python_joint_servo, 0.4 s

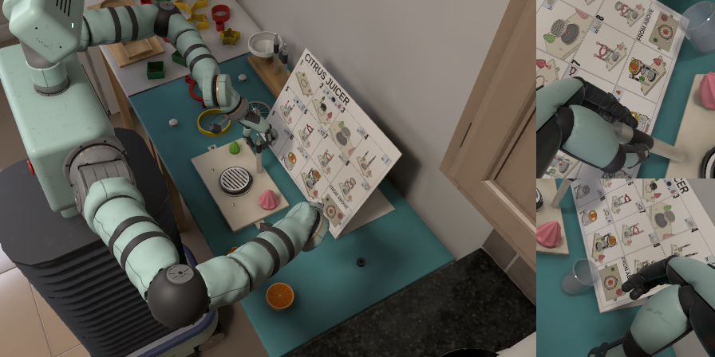R joints -11 106 -2 113 131 -40 -25, 392 -397 992, 0 1 -100, 76 65 0, 65, tips 12 0 104, 17 78 106, 4 78 105. L joints 77 25 -76 104 65 -83 90, 434 -83 933, -1 0 -100, -84 55 1, 18, tips 13 -24 104, 17 -55 105, 4 -55 105. Torso joints 283. Base. Camera 33 -878 1999, 28 52 -81, 88 -48 -1
right.servo_j([-0.191, 1.846, -0.035, 1.967, 2.293, -0.703, -0.439])
right.gripper.move(0.065)
right.move_thumb(0.012, 0.000, 0.104)
right.move_index(0.017, 0.078, 0.106)
right.move_middle(0.004, 0.078, 0.105)
left.servo_j([1.338, 0.443, -1.330, 1.810, 1.132, -1.445, 1.572])
left.gripper.move(0.018)
left.move_thumb(0.013, -0.024, 0.104)
left.move_index(0.017, -0.055, 0.105)
left.move_middle(0.004, -0.055, 0.105)
torso.move(0.283)
base.move(0.000, 0.000, 0.000)

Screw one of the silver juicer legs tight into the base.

right.servo_j([-0.195, 1.849, -0.032, 1.968, 2.296, -0.700, -0.441])
right.move_thumb(0.013, 0.000, 0.104)
right.move_middle(0.004, 0.079, 0.106)
left.servo_j([1.432, 0.197, -1.373, 1.620, 1.495, -2.187, 2.724])
left.gripper.move(0.000)
left.move_thumb(0.014, -0.034, 0.102)
left.move_index(0.017, -0.046, 0.104)
left.move_middle(0.004, -0.050, 0.104)
